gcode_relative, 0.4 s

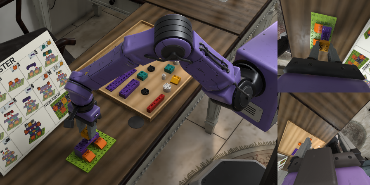R 594 -303 302, 0 0 -100, -52 -85 0, 94. L 381 550 88, 0 0 -100, 97 23 0, 30. Camera -311 977 1069, 51 -49 -71, -69 -73 0

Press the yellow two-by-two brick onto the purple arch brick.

T2 G91 G1 X0.2 Y1.4 Z-8.2 A0.0 B0.0 C0.0 S1.4
